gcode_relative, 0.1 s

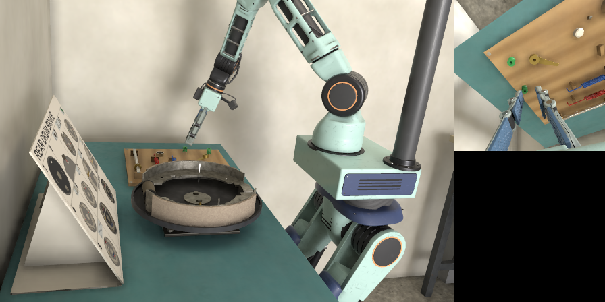R 340 -417 59, 34 -9 -94, 24 97 -1, 30. Base. Camera 631 1041 514, -26 -91 -32, -96 25 9

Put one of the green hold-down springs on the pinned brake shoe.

G91 G1 X-0.5 Y-2.0 Z-0.4 A-0.1 B-0.4 C-0.1 S30.0
